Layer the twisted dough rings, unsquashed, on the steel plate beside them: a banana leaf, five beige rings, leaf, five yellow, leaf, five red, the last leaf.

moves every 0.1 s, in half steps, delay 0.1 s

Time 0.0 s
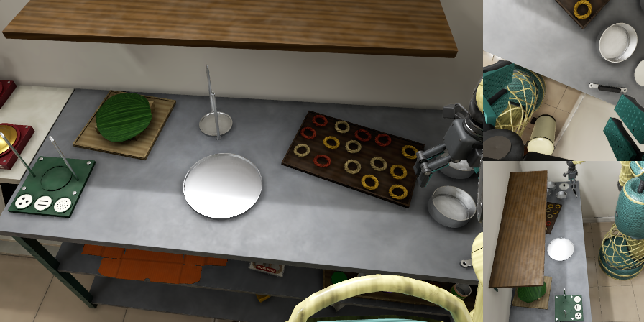C551 R594663372500600499600500501112e540543284

hold
B500500502
B500500507
B500500513
B500500520
R497500500 B500500527
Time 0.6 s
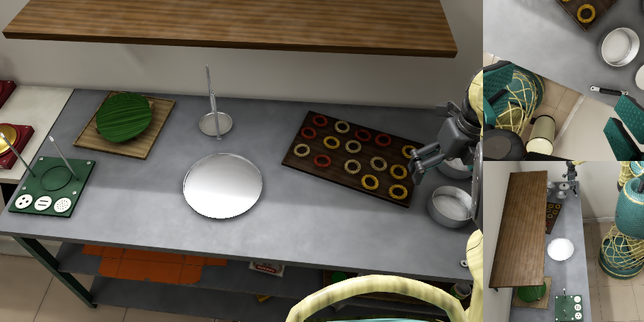C551 R591663374500600499600500503112e539543284

B500500534
B500500540
R498500501 B500500546
B500500552
B500500557
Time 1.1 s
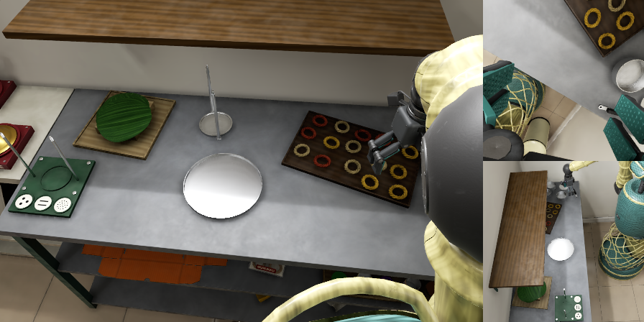C551 R569663383500600499598500518112e532543287

R497498500 B500500562
B500500567
B500500571
B500500574
B500500577
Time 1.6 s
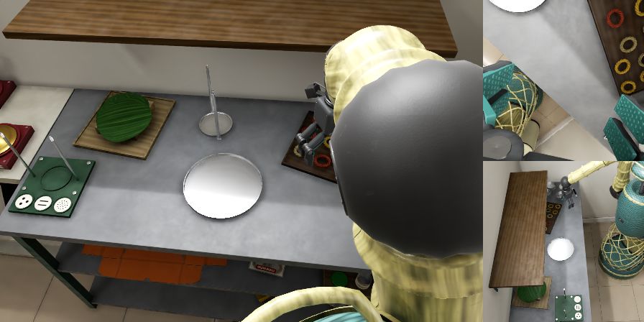C551 R531663393500600499591500542112e519543290

R499500498 B500500580
B500500582
B500500584
B500500585
B500500585
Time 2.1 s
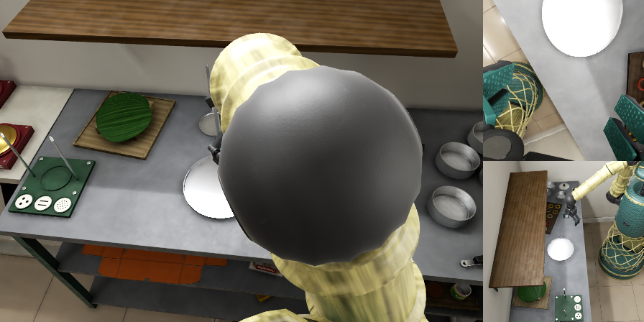C551 R482663390501600499574500567112e502543289

B500500585
B500500585
B500500583
B500500581
B500500579
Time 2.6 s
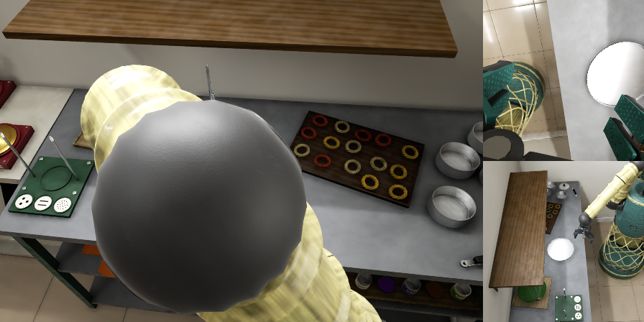C551 R435663373501600500549500587112e486543283

B500500576
B500500573
B500500569
B500500565
B500500560
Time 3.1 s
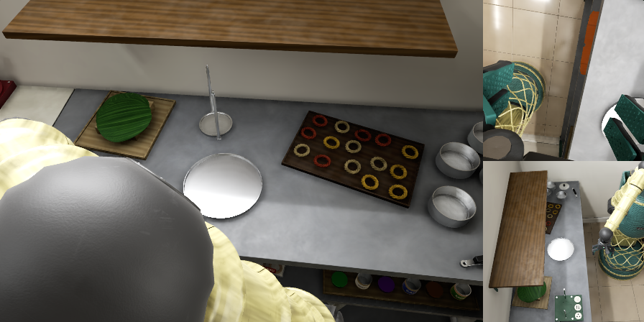C551 R400663346501600500524500597112e473543273

B500500555
R501500502 B500500549
B500500544
B500500538
B500500531
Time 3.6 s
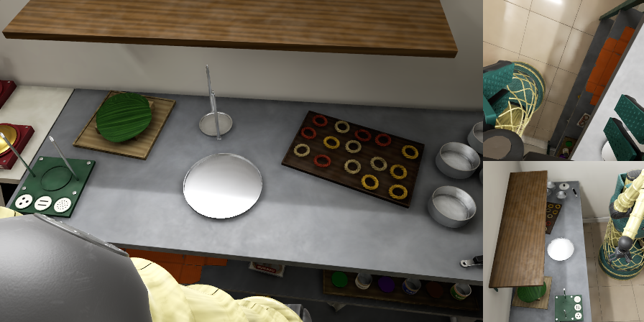C551 R381663323501600500505500600112e467543264

B500500525
R501498502 B500500518
R503498503 B500500511
hold
B506500501
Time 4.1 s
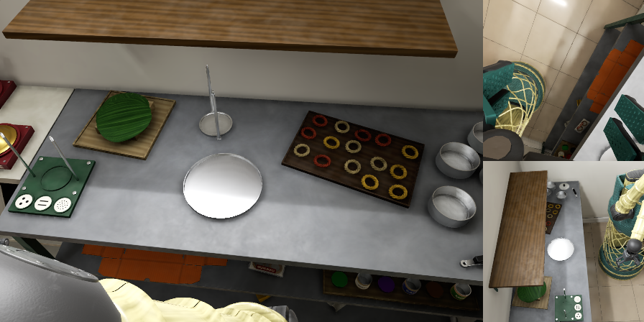C551 R376663313501600500498500600112e464543260

B517500500
B530500500
B541500500
B550500500
B557500501
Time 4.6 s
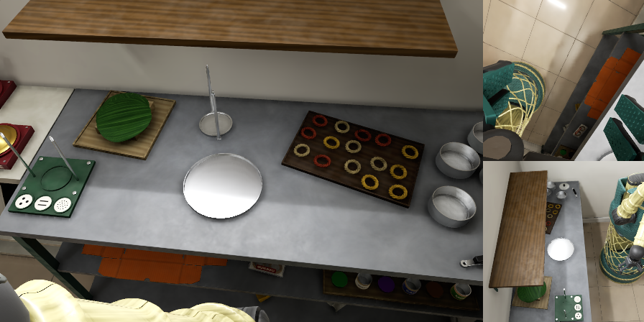C551 R361663313501600500498500600112e453543260

B562500501
B565500501
B565500501
B562500501
B557500501
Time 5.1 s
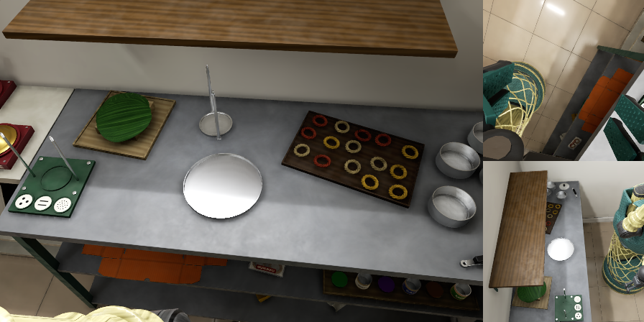C551 R327663312501600500497500600112e420543259

B549500501
B539500501
B529500500
R504498499 B517500500
B506500499
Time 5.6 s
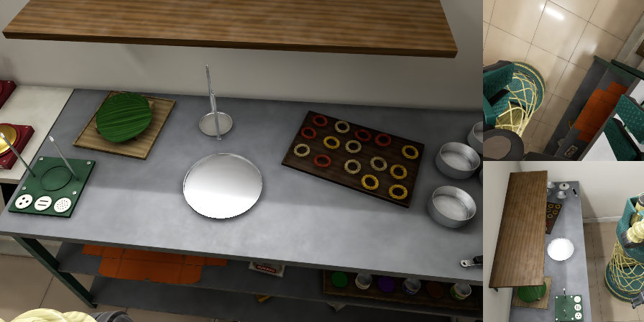C551 R305663311501600500497500600112e395543258

B500500495
B499500489
B499500482
B499500475
R501500502 B500500469
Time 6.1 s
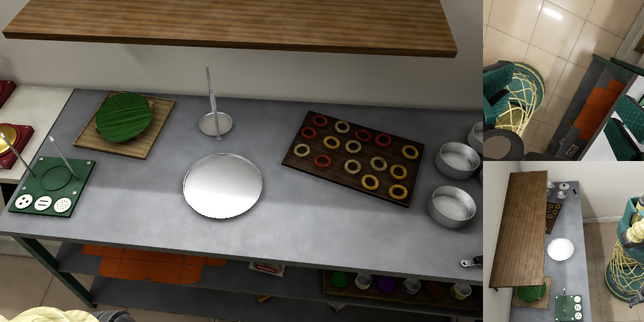C551 R308663316501600500501500600112e395543260

B500500463
B500500458
R501500502 B500500452
B500500447
B499500442
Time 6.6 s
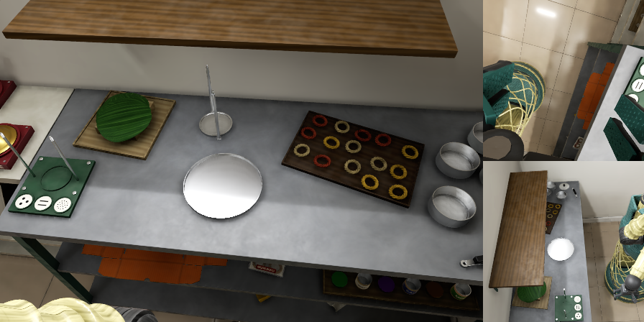C551 R323663336501600500516500599112e399543267

B500500437
B500500433
B500500429
B500500426
R503498500 B500500422
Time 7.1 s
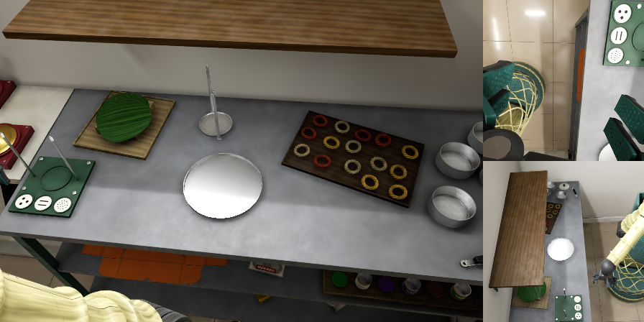C551 R352663363501600500540500592112e409543276

B500500420
B500500418
B500500416
B500500415
B500500415
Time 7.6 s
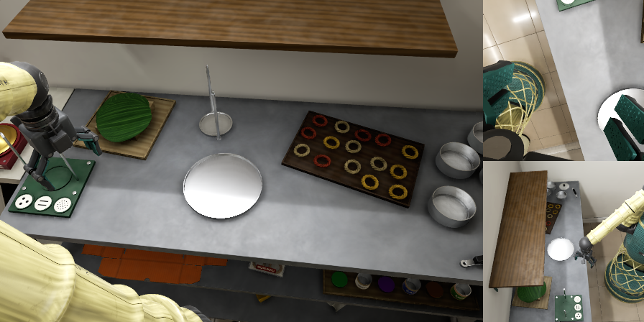C551 R396663384500600499566500575112e423543285

B500500414
B500500415
B500500415
B500500417
B500500418
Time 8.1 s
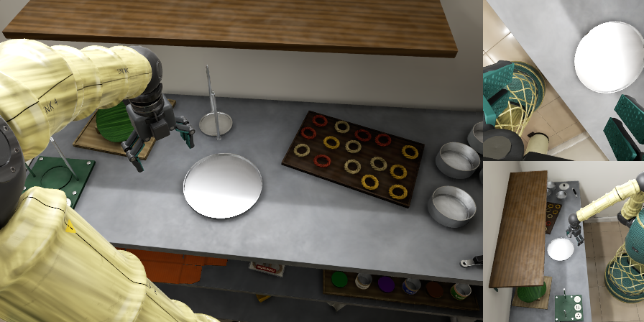C551 R446663392500600499586500550112e441543289

B500500420
B500500423
B500500426
B500500430
B500500434
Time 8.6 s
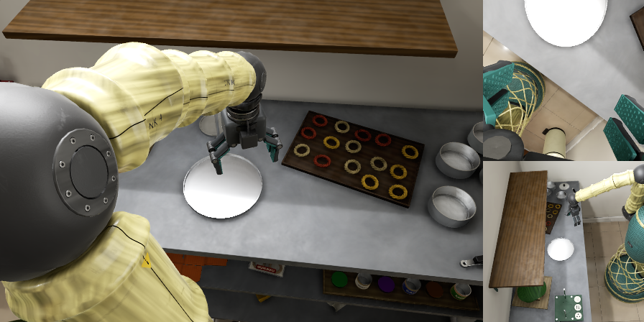C551 R492663384500600499597500523112e457543287

R497500500 B500500438
B500500443
B500500448
B500500453
B500500459
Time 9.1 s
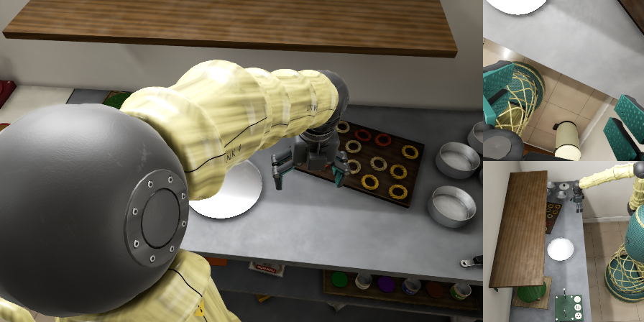C551 R523663370500600499600500502112e469543282

B500500465
B500500471
R497498503 B500500476
B500500483
R496500501 B500500490
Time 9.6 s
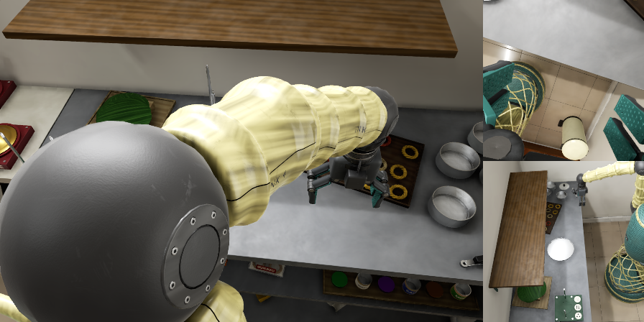C551 R538663360500600499600500490112e475543279

hold
hold
R500500500
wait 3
R498500501
R495504504499500498500
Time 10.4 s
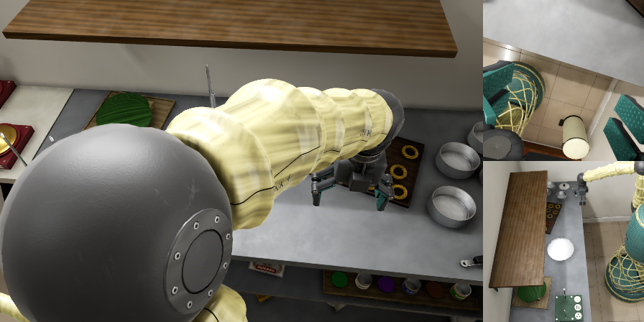C551 R539663359500600499599500489112e475543278

R492508509496498498500e502502512
R487512516493498498500e509502516
R484516519493498498500e508504522
R481520524492498496500e506508526
R475524529491496495500e509510532
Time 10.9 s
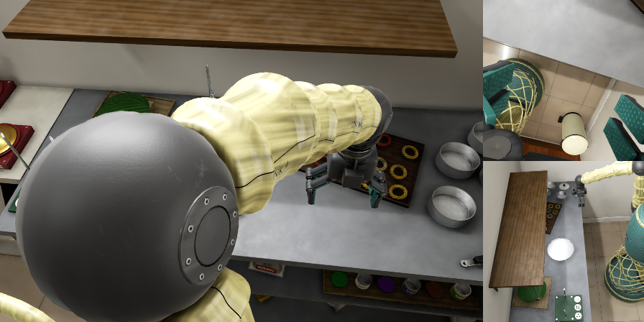C551 R537666362501600495600498490112e476544282

R470528533491496495500e510512536
R466532537489494493500e511512541
R460538539486494493500e513516547
R454540544488494492500e514518551
R449546548488494492500e514520554
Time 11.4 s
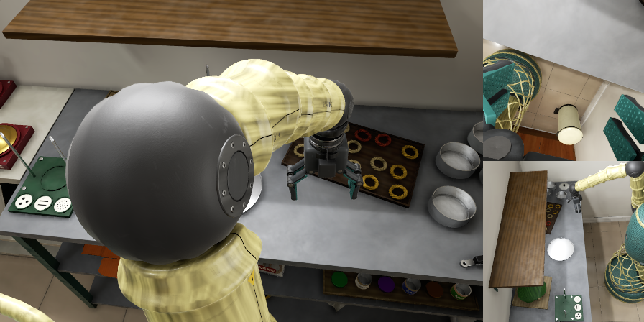C551 R529674371508599485600492495112e479547293

R442548549489494491500e515524558
R436552551491492492500e516528560
R429554552494492492500e517530561
R423558554494492492500e520534564
R416558555495492491500e520538567
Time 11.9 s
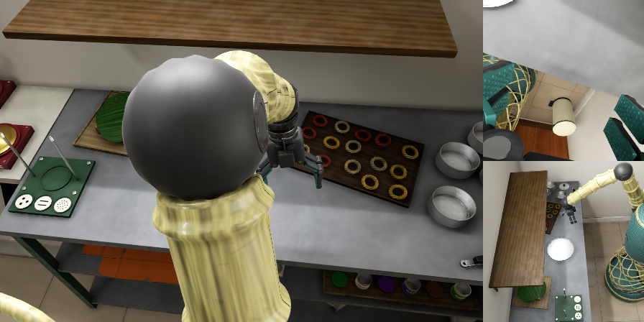C551 R513687385517595476598483503112e482554309

R409560553498492491500e520542567
R402560551500492494500e520544564
R395558552505494496500e521548566
R390554553506496498500e521552566
R386552551507498499500e523556564
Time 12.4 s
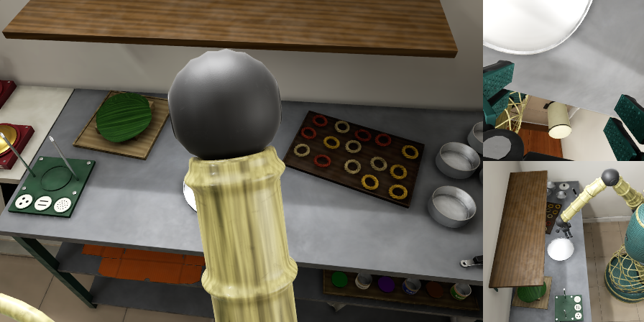C551 R488703400526593475596476511112e486566327

R384548548511498501500e523558562
R380542546514500504500e523560559
R380536544514504507500e522562557
R381530542515506508500e522564554
R384522543517508511500e523564552
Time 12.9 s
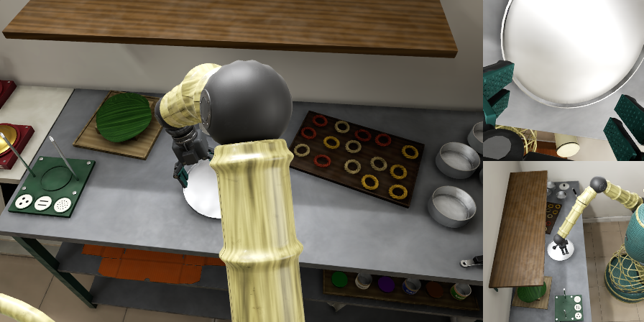C551 R456715413526595484596475508112e491583344

R388514544517512514500e523566549
R394508545517516514500e523568546
R401502544517518517500e523568543
R410496545515520518500e523568540
R418490545515522518500e522566536
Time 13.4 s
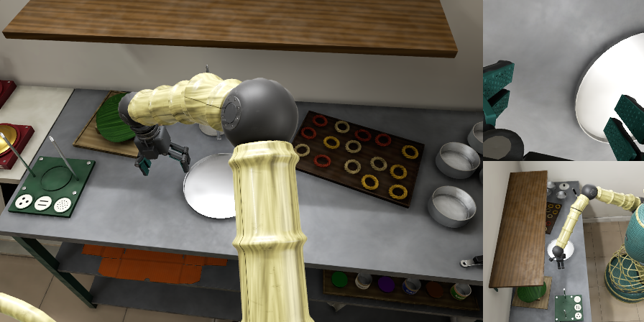C551 R426719425514599496599485493112e496601357

R428488548515524518500e520566533
R439486549514526520500e520564530
R449484548511528519500e519562526
R459484548510528518500e519562523
R467484548510528518500e518558521
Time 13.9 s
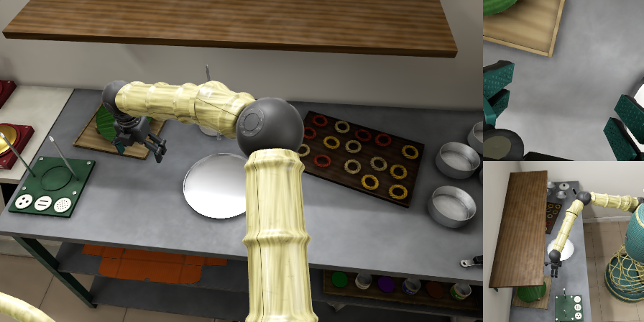C551 R408716438499600506595503469112e500619366

R477484548509528516500e517552517
R485486544507526515500e514548514
R489490540504526515500e513548512
R494490539503524513500e513544510
R500492537505522512500e515538508
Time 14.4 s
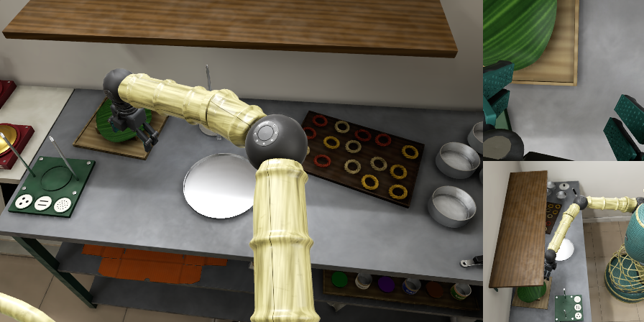C551 R402712450488598514583518447112e503634370

R503494531503520510500e512534508
R505496527502518509500e509528505
R504498523501514507500e508526504
R503498519502510506500e505518503
R503498513501508504500e504510502
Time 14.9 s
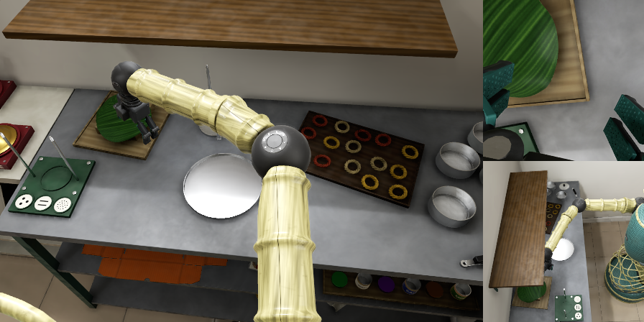C551 R403711459482597518570526433112e506643372

R502500506e503506500
R500500503501502502500e501504502
hold
R500498500
hold
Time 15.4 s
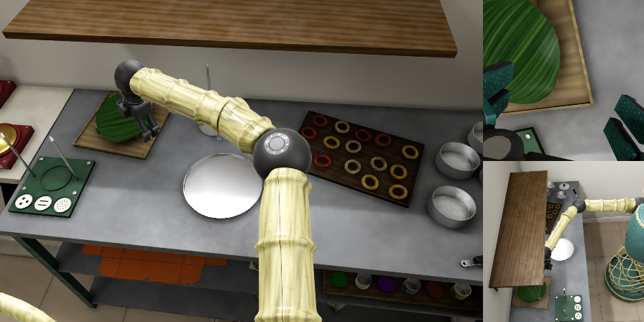C551 R403710461481596520566528431112e507644373

hold
hold
R500502500501500502460
R500504500504500505460
R500510500512500511460
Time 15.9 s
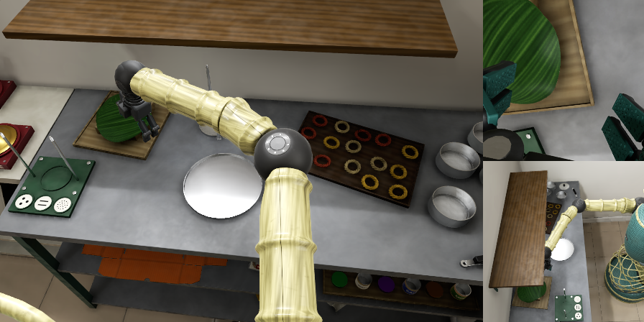C551 R403711461480596521566529431101e507644373

R500516500520500517460
R500522497524500522463e567518496
R500524497526500525500
R499524498528500527500
R500524497528500527500
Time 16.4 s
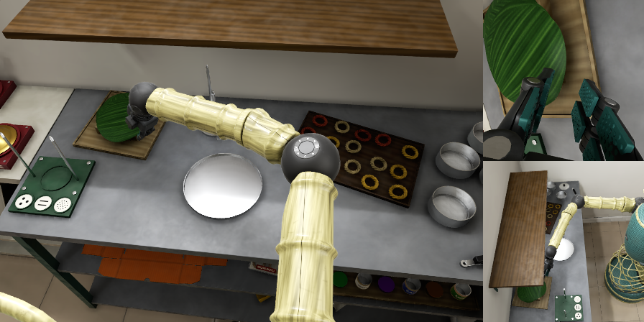C551 R403716461464585539559553439034e521647372

R499522496523500525500e552530493
R500520497521500522500
R500512500516500516500
R499506498508498509500
hold
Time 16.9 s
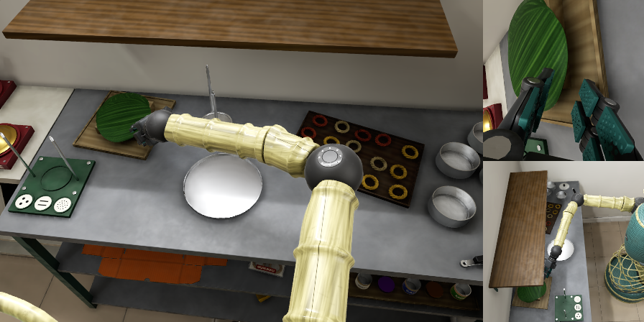C551 R403720460450568553547573451034e533653370

hold
hold
R497506503
R494512505
R489520512
R486522517
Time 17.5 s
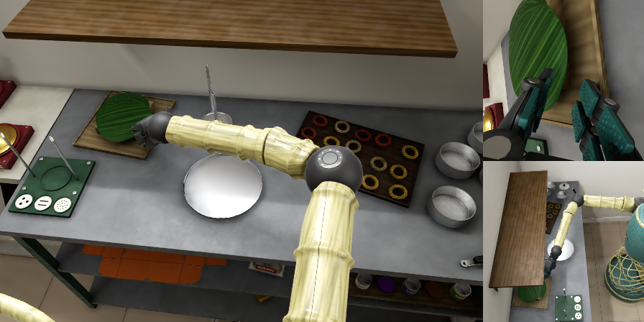C551 R402722461449567553546574451034e532655370

R481516521
R477502522
R482486515
R489474509
R498474504e502494499
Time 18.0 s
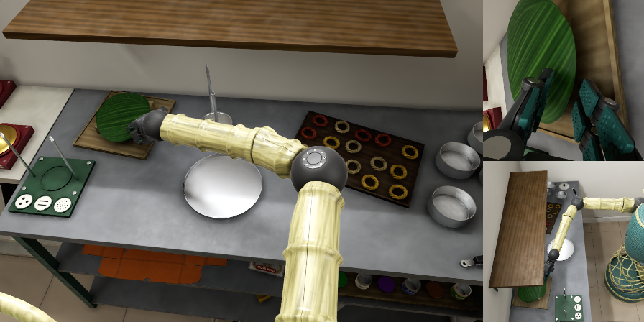C551 R397724466449567553547574451034e526657372

R500482500
hold
hold
R499500498502500499466
hold
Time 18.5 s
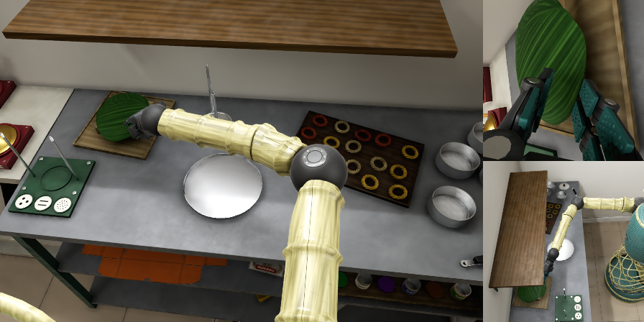C551 R397720466449567553546574451034e526656372

hold
hold
hold
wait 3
R502492499501500502500
R503482497503500503500
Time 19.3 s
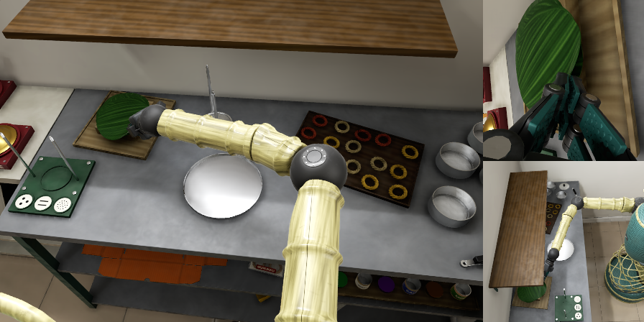C551 R397720466449567554547574452002e525655372

R508460491504500505500
R513438484506500508500
R517418480509500508500e545470485
R519410479511500509500e547470484
R519406479512500511500e550472482
